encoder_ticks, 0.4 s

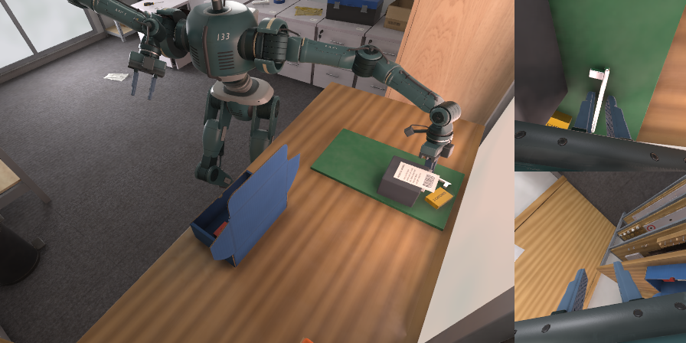R joints 139 39 -111 142 77 -76 59, 388 -122 1080, 71 0 -70, -50 71 -50, 40. L joints 114 102 -122 46 96 -69 9, 197 817 847, 15 13 -98, -90 44 -8, 17. Torso joints 355. Base. Camera 999 574 1587, -61 -30 -74, -38 92 -6
3630,2489,783,3658,2922,1184,2719,40,3341,3209,659,2574,3135,1264,2149,17,355,0,0,2048

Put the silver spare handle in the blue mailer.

3630,2489,783,3658,2922,1184,2719,40,3341,3209,659,2574,3135,1264,2149,8,355,0,0,2048
